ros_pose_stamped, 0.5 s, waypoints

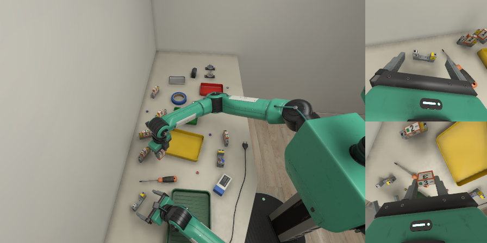R 643 -354 165, 1 1 -100, -77 -64 -2, 45. L 741 -136 100, 64 -58 -51, -67 -74 1, 110. Base. Camera 651 195 1084, -13 -62 -78, -98 19 1
right_pose: {position: {x: 0.6434, y: -0.3540, z: 0.1651}, orientation: {x: -0.905, y: 0.426, z: -0.004, w: 0.006}}
right_gripper: {position: 0.0449}
left_pose: {position: {x: 0.7411, y: -0.1362, z: 0.0999}, orientation: {x: 0.810, y: -0.311, z: 0.462, w: 0.183}}
left_gripper: {position: 0.1100}
base: {forward: 0.0000, left: 0.0000, turn_left: 0.000}

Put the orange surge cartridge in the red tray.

right_pose: {position: {x: 0.5625, y: -0.4563, z: 0.1656}, orientation: {x: -0.881, y: 0.474, z: -0.003, w: 0.004}}
right_gripper: {position: 0.0349}
left_pose: {position: {x: 0.7011, y: -0.1000, z: 0.1516}, orientation: {x: 0.818, y: -0.313, z: 0.448, w: 0.177}}
